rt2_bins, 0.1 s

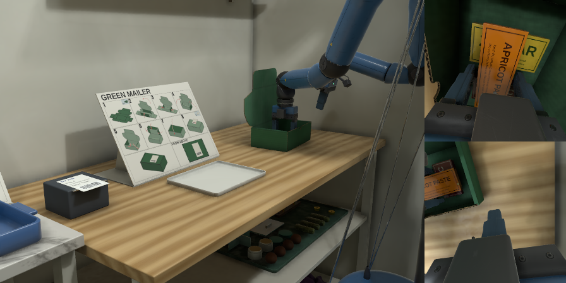R 416 -200 962, 26 0 -97, 0 -100 0, 0. L 496 -40 854, 0 0 -100, 100 8 0, 68. Base. Camera -331 1520 1255, 59 -77 -24, -79 -61 0

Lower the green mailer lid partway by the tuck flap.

0 131 130 133 128 127 129 255 128 128 138 128 125 128 72 128 128 128
